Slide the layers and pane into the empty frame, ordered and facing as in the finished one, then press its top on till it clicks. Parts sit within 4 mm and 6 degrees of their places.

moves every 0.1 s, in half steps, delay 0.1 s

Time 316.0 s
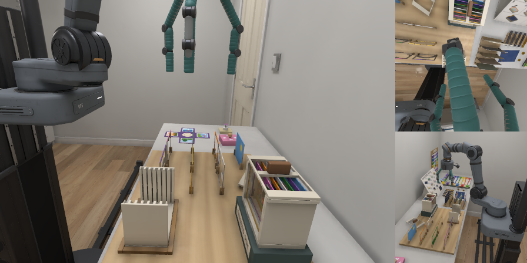C519 R500509354500600494578496437128e446432383

hold
B500504500
B500515500
B500529500
B501542500
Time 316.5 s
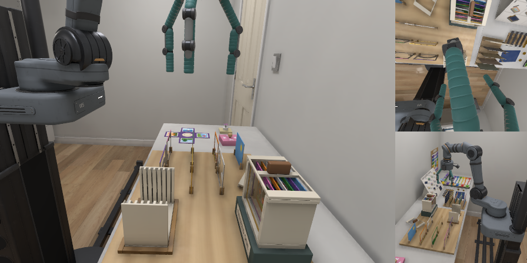C519 R500509357500600495578497437128e446432386

B501552500
B500558500
B501559500
B501557499
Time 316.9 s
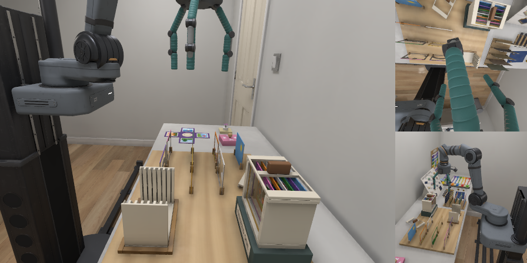C519 R499509382500600494578497437128e446432407

B500551499
B500542500
B500530500
B501516500
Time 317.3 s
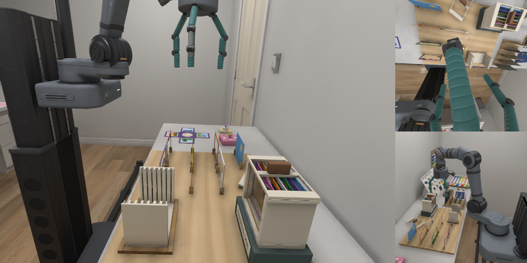C519 R499509404500600494578496437128e445432430

hold
hold
hold
hold
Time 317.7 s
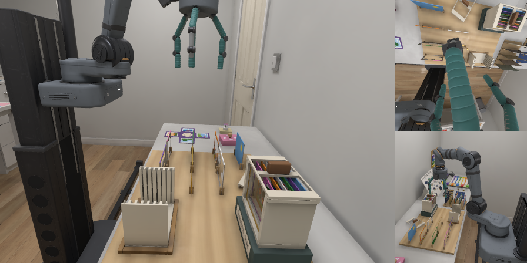C519 R499509405500600494578496437128e445432434

hold
hold
hold
hold
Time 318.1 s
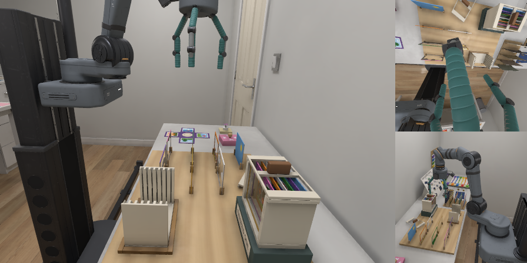C519 R499509405500600494578496437128e445432434

hold
hold
R511510508497516499460
R520520517495534498460
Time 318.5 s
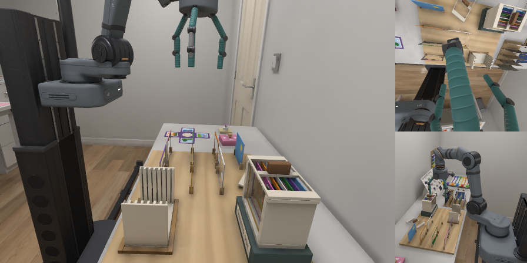C519 R499509405500600494577496436128e445432434

R531528527491550495460
R540534531489560492460
R542538535488566490460
R542540535488568490460
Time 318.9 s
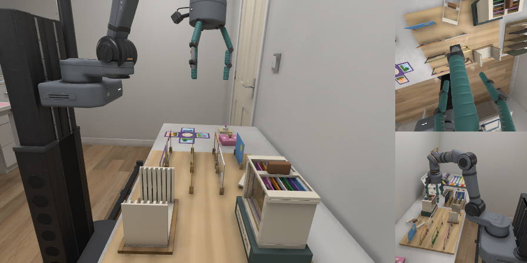C519 R506516411500599487545489411102e451432439

R544540534489570487460
R544540534488570484468
R542538535488568484500
R543538537488568481500
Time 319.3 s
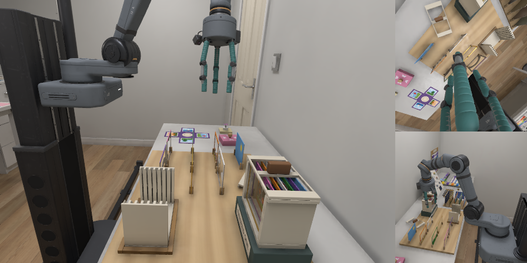C519 R516525419499598478493478403065e460435447

R544540534488568479500
R542540535489566478500
R543538537488566477500
R542538535488566477500
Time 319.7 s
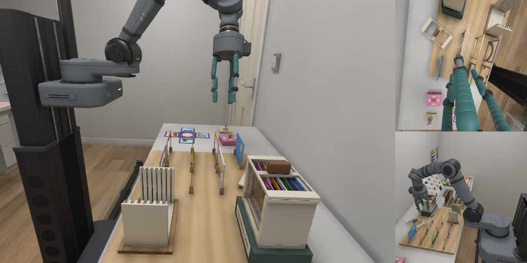C519 R525534427500595469443475422056e470441456

R542540535489566474500
R544540534488564472500
R542540535488564470500
R539544534488562470500
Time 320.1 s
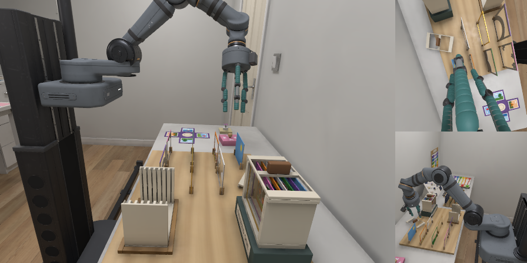C519 R534543434500592461409483462056e480449464

R535552530491552473500
R532558524494538479500
R521554516496520488500
R509544509
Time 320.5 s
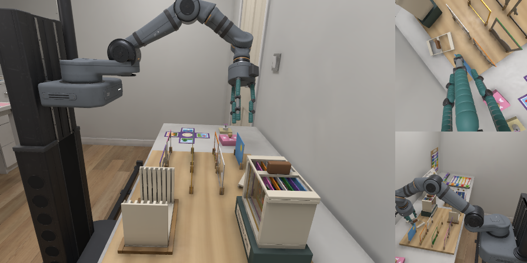C519 R542554440500589455400498497056e488460472

R504522503
R500506500
hold
hold
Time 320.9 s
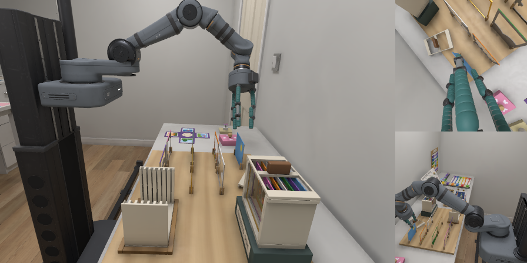C519 R542559441500589454400499498056e491464473

hold
R499518498500502500477
R498538496
R499552498
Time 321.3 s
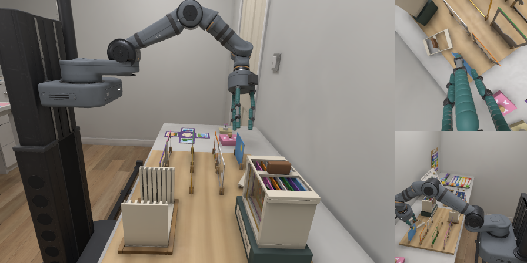C519 R542562441500589455400499499051e491465473

R500552500498500501460
R498536501500500500461
R500518500
R499506498
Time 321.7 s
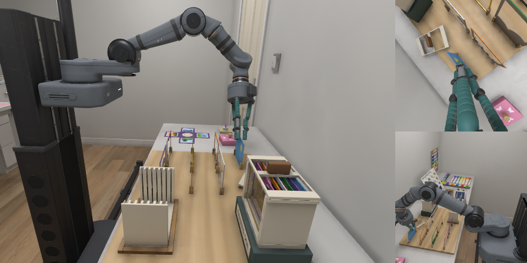C519 R542571441499589454400499499018e494471473

hold
hold
R498482501
R498460501
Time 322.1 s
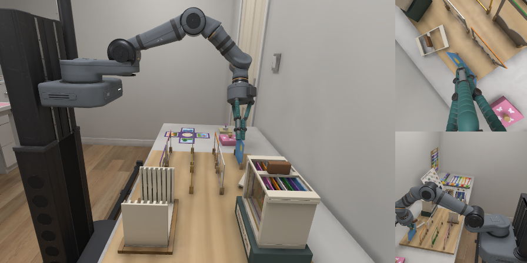C519 R542570441500589454400499498007e494470473

R500438500
R499424498
R496412493498500501500
R491404487
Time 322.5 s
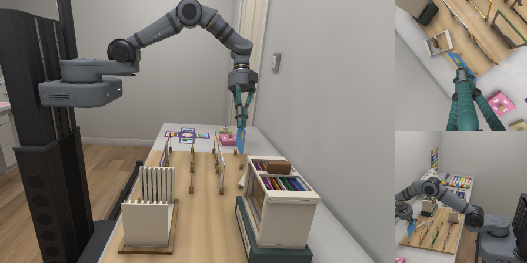C519 R542554440500589454400499498007e489461473

R478410469
R465426448
R455452426
R448476417
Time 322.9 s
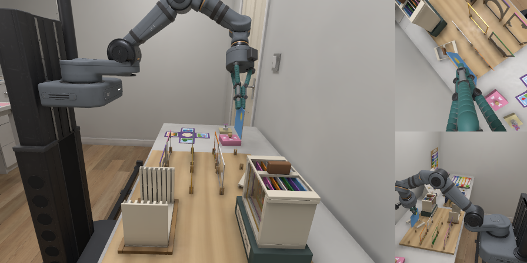C519 R536538432501589454400500498007e482452469

R444492414
R442498415
R442500415
R441500413
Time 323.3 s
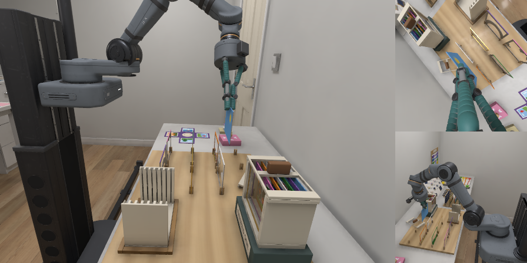C519 R524537413500589454400499498006e473444460

R443502412
R444502414
R442500415
R442500415
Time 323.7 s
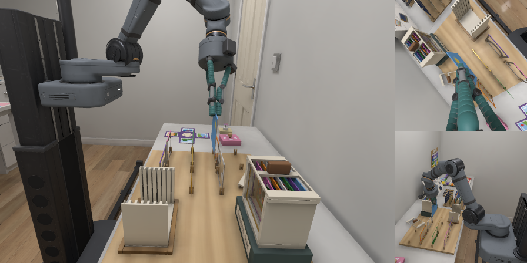C519 R511537394500589454400499498006e466440450

R442500415
R444500414499500498500
R443500412
R442500415
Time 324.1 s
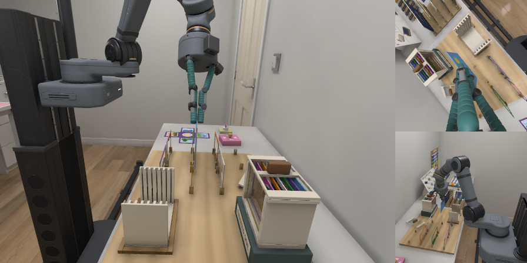C519 R499537375501589454400500498006e460438440

R443502417
R448504423
R464512444
R480518468
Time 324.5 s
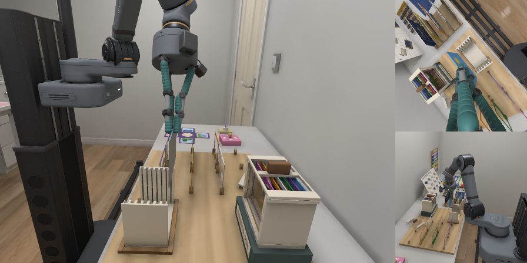C519 R487538357501589455400500498006e455438428

R492512488
hold
hold
hold
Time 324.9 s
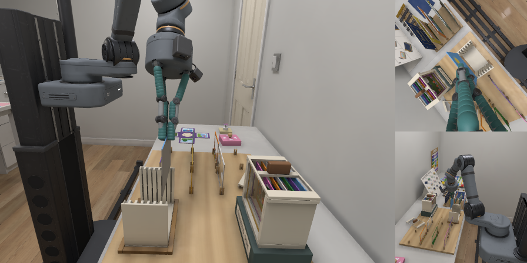C519 R485540355501589454400500498006e454439425

R500500500
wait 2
R501510502
R504520503
R504530503499498498500
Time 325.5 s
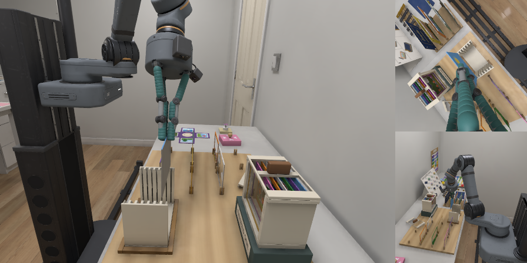C519 R485541355501589454400500498006e455439425

R501536502
R500552500
R498568501
R500582500
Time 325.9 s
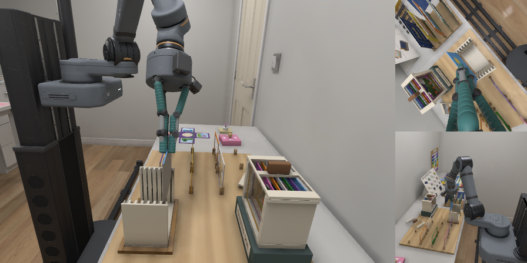C519 R485549355502589454400501497006e458443422

R500584500
R498566501
R498544501500500500510
R498522501
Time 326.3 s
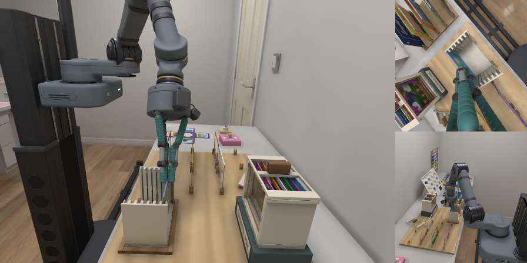C519 R485566355502589454400501497006e462455419

hold
hold
hold
hold
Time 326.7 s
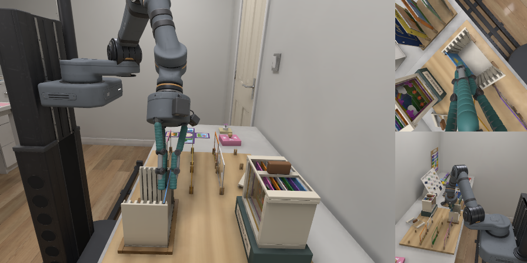C519 R485569355502589454400501497017e463457419

hold
R502476499
R500452504500500500540
R494444528503502501500
R487450555505502502500
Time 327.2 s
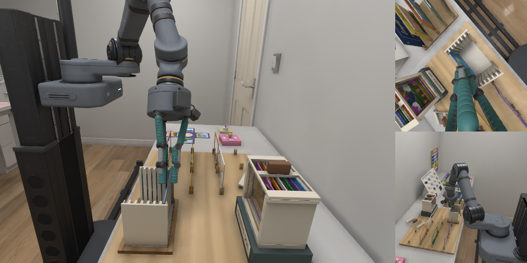C519 R485564356502589454400501497017e462453420

R481470583505500502500
R478494600
R476504605505500502500
R476506605
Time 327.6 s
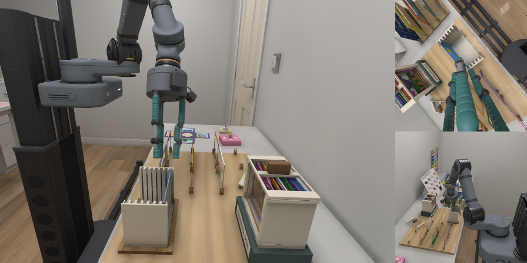C519 R481557375502590457400501498050e457443437

R475506599505502502500
R477506594
R483504573504502503500
R489504550504500503500
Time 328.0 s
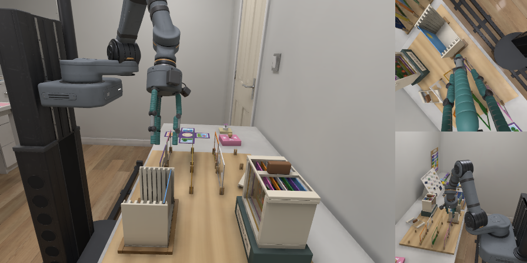C519 R476558394501591459400500498057e453441448

R495504522
R498502505
hold
hold
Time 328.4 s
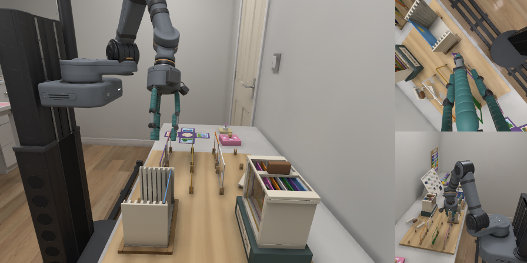C519 R475558401500592461400499498057e452441452

hold
R501522502503502501477
R502544504
R503554501
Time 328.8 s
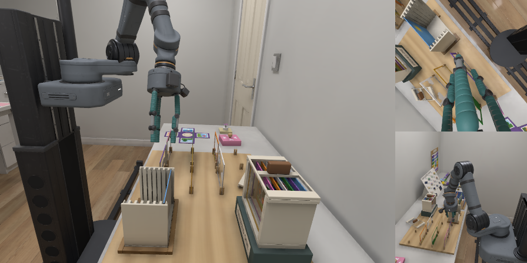C519 R475562401499592462400499499053e453442451

R501552502500500500460
R498536501499500498460
R500516500499500498467
R500504500
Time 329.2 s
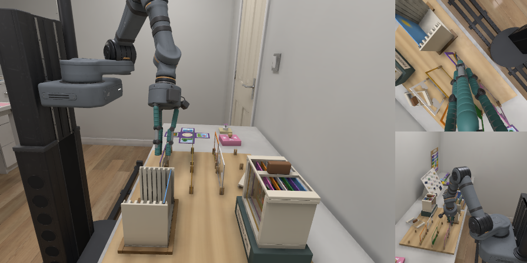C519 R475571401499592462400499500020e456450449

hold
hold
R500482500
R500460500
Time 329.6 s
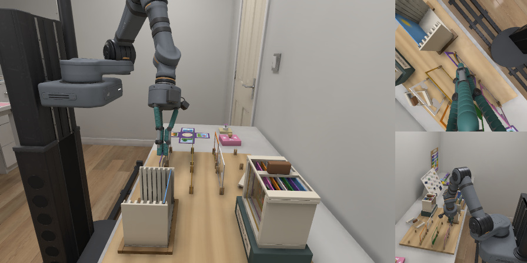C519 R475571401500592462400499499007e455451449

R502438499
R501424497
R500412491
R502406481501500502500
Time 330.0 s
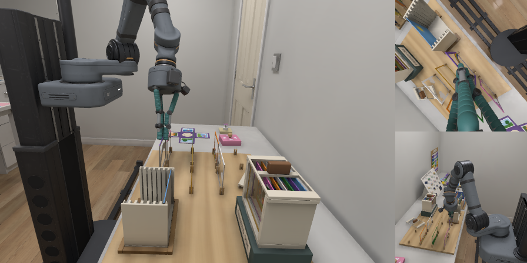C519 R475556401500592461400499499006e453441452

R505414460
R510430435
R516454414
R516478401499500498500
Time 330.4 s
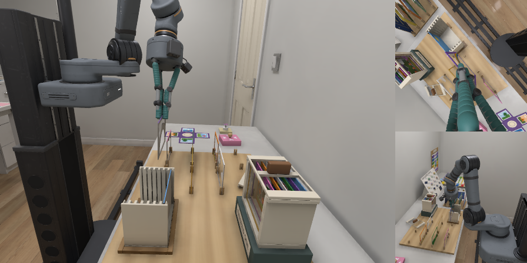C519 R477539390499592462400499499006e446433452

R516494396
R516500396
R517504398497498499500
R514506406
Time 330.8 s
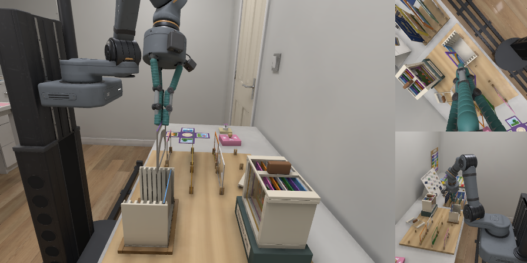C519 R481538368499593462400499499006e450435436

R511514432
R507518461
R503512483
hold
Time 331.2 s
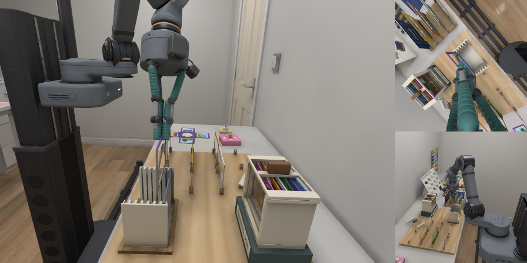C519 R483541355500592461400499499006e454440423

R498500501499500498500
hold
hold
hold
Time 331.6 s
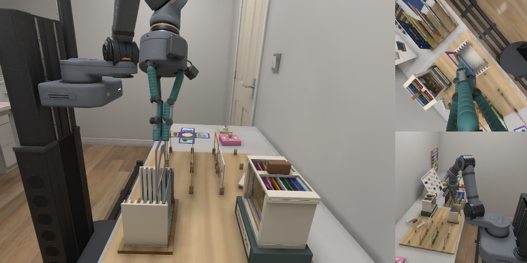C519 R482541355501592461400500499006e453440424

R503508501
R504516503499500498500
R501522502
R498530501
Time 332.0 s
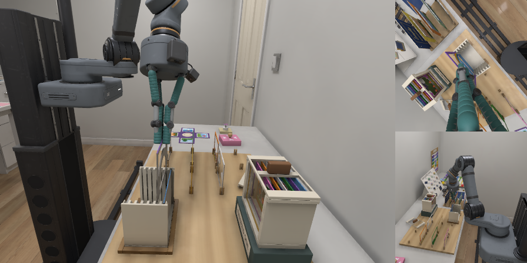C519 R483543355501592461400501499006e454440423

R500546500
R502560499
R499572498
R500574500
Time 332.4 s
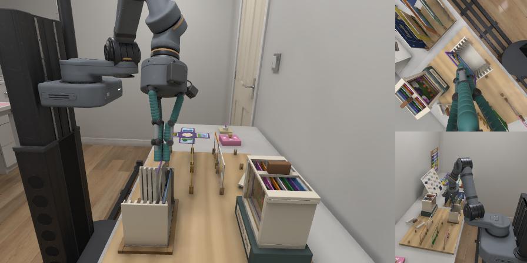C519 R483554355501592461400501499006e457445420

R498560501
R498540501499498498510
R500518500
hold
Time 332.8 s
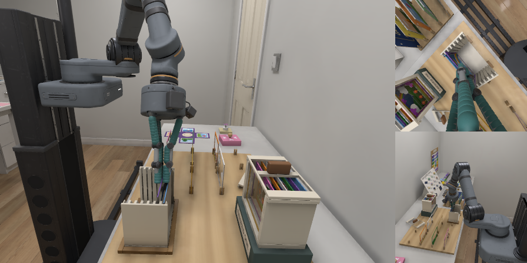C519 R482566355502592461400501498008e460453417

hold
hold
hold
R501476502
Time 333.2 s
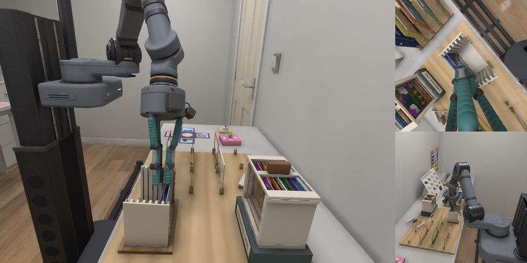C519 R482566355502592461400502498016e460453417

R503454510498502501540
R508456543e496460538
R512470579501500502500e500466558
R517486597
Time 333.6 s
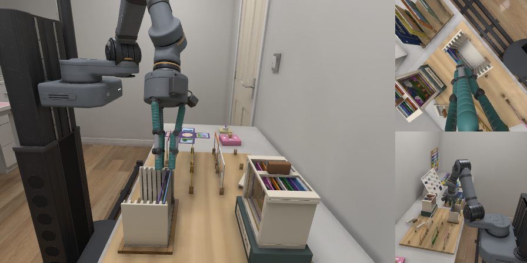C519 R484558362502592460400501499025e459447421

R519498607
R519502607
R517504607
R517504607
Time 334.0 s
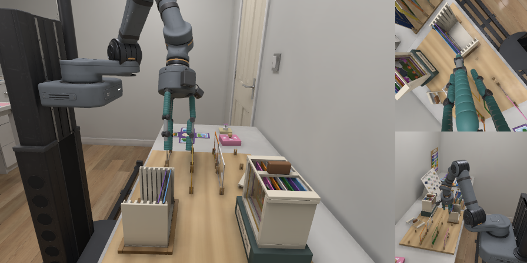C519 R488557385501592460400501498056e460444439

R519502607
R519504607
R518504605503500501500
R518504605
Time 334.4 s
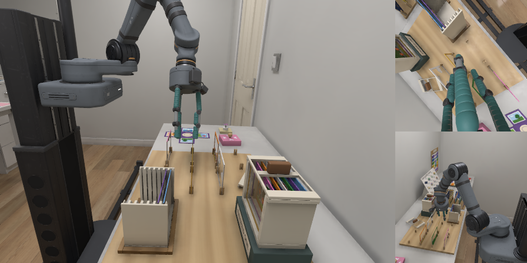C519 R492558408501592460400501498056e460444455

R517504607501500502500
R517504606
R517502598
R514502573503500501500
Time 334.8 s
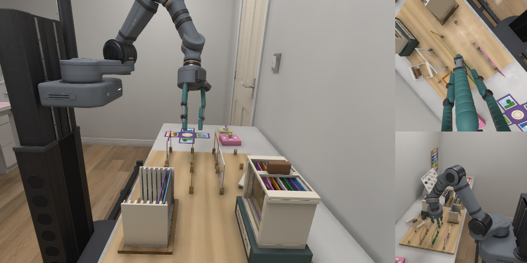C519 R495558431500592460400500499056e461444470

R509502549
R504502522
R501502506
hold
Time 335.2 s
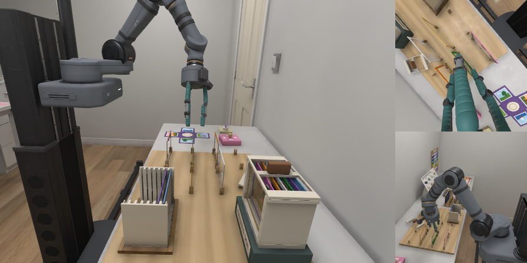C519 R497559441500592460400499499056e461444477

hold
hold
R498520496498500501477
R497542495
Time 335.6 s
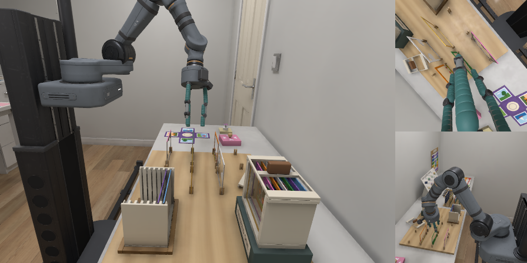C519 R497559440500592461400499499056e461444477

R500554496
R502552499500500500460
R500536500500500500460
R498518501
